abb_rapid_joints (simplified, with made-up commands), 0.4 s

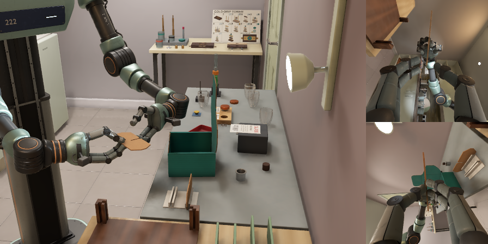R joints 28 0 50 88 -73 77, 617 -18 1032, 28 96 -9, 1 -10 -100, 0, tips 0 -9 144, 12 5 146, -12 6 146. L joints 18 7 58 100 -79 77, 561 74 1027, 26 -97 1, 0 2 100, 26, tips 0 22 145, 12 -21 147, -12 -21 147. Torso joints 870. Base. Camera 1463 -556 1521, -68 62 -40, 68 74 -1
T_ROB_R: MoveAbsJ [28.0,0.4,49.9,88.4,-73.2,76.9], v10, fine, tool0;
T_ROB_R: g_MoveTo 0.0;
T_ROB_R: Set_thumb [0.0,-8.6,144.2];
T_ROB_R: Set_index [11.5,5.3,145.9];
T_ROB_R: Set_middle [-11.5,5.6,146.1];
T_ROB_L: MoveAbsJ [18.2,6.9,58.4,100.3,-79.1,76.5], v10, fine, tool0;
T_ROB_L: g_MoveTo 25.8;
T_ROB_L: Set_thumb [0.0,22.0,145.1];
T_ROB_L: Set_index [11.5,-21.0,146.7];
T_ROB_L: Set_middle [-11.5,-21.0,146.6];
Set_torso [870.2];
Set_base [0.0,0.0,0.0];

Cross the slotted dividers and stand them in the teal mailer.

T_ROB_R: MoveAbsJ [26.0,4.9,56.7,84.1,-75.2,79.6], v150, fine, tool0;
T_ROB_R: Set_thumb [0.0,13.1,131.8];
T_ROB_R: Set_index [11.5,-12.1,136.3];
T_ROB_R: Set_middle [-11.5,-11.8,136.4];
T_ROB_L: MoveAbsJ [14.8,10.3,67.0,96.7,-77.7,79.0], v100, fine, tool0;
T_ROB_L: g_MoveTo 26.1;
T_ROB_L: Set_thumb [0.0,22.1,145.1];
T_ROB_L: Set_index [11.5,-20.3,146.6];
T_ROB_L: Set_middle [-11.5,-20.6,146.5];
